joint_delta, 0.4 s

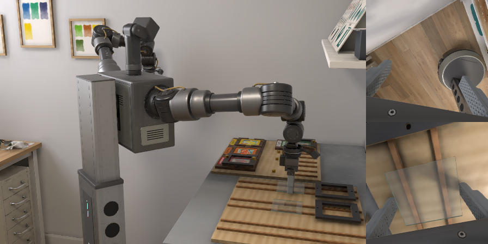R joints 109 62 -125 103 -70 4 -2, 462 -473 31, 0 0 -100, -74 -67 0, 99. L joints -11 125 10 116 -71 29 128, 376 515 230, 0 0 -100, 0 -100 0, 110. Torso joints 721. Base. Camera -673 -1569 650, 50 83 -23, 85 -52 -1

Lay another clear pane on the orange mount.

R529499513514467518513496 L501499499500500500499500
